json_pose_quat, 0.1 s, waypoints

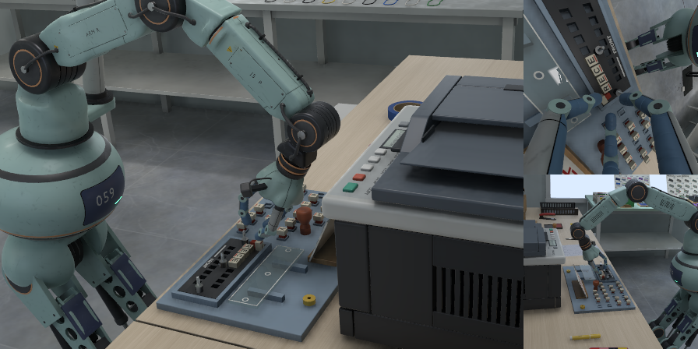R 467 -58 82, -51 0 -86, -50 82 29, 30, tips 0 -23 146, 20 12 147, -20 11 146. Base. Camera 1126 -1231 811, -44 80 -42, 89 44 -9
{"arm": {"position": [0.467, -0.058, 0.082], "rotation": [0.254, 0.292, -0.919, -0.078], "gripper": 0.030, "thumb": [0.000, -0.023, 0.146], "index": [0.020, 0.012, 0.147], "middle": [-0.020, 0.011, 0.146]}, "base": [0.000, 0.000, 0.000]}

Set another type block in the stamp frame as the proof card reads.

{"arm": {"position": [0.465, -0.057, 0.072], "rotation": [0.251, 0.276, -0.924, -0.080], "index": [0.020, 0.012, 0.146]}, "base": [0.000, 0.000, 0.001]}
